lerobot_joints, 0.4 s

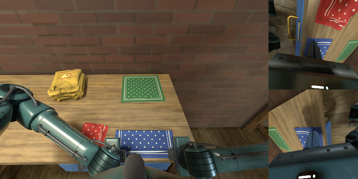R joints 55 51 -102 139 18 -86 6, 312 -162 843, 46 -1 -89, -89 -1 -46, 2. L joints 75 23 -120 132 31 -88 32, 308 73 842, 46 -1 -89, 89 1 46, 2. Torso joints 426. Base. Head 0 42. Camera 113 0 1361, 74 0 -67, 0 -100 0
{"right_j1.pos": 54.9, "right_j2.pos": 51.0, "right_j3.pos": -101.6, "right_j4.pos": 139.4, "right_j5.pos": 18.3, "right_j6.pos": -86.1, "right_j7.pos": 5.8, "right_grip.pos": 2, "left_j1.pos": 75.4, "left_j2.pos": 23.1, "left_j3.pos": -120.0, "left_j4.pos": 132.1, "left_j5.pos": 30.6, "left_j6.pos": -88.0, "left_j7.pos": 31.8, "left_grip.pos": 2, "t1.pos": 426.0, "forward.pos": 0.0, "left.pos": 0.0, "turn_left.pos": 0.0, "pan.pos": 0.1, "tilt.pos": 42.0}

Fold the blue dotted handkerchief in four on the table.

{"right_j1.pos": 54.7, "right_j2.pos": 51.0, "right_j3.pos": -101.7, "right_j4.pos": 139.6, "right_j5.pos": 18.0, "right_j6.pos": -86.3, "right_j7.pos": 5.9, "right_grip.pos": 0, "left_j1.pos": 75.3, "left_j2.pos": 23.0, "left_j3.pos": -120.1, "left_j4.pos": 132.4, "left_j5.pos": 30.4, "left_j6.pos": -88.4, "left_j7.pos": 32.1, "left_grip.pos": 0, "t1.pos": 426.0, "forward.pos": 0.0, "left.pos": 0.3, "turn_left.pos": 0.0, "pan.pos": 0.1, "tilt.pos": 42.2}
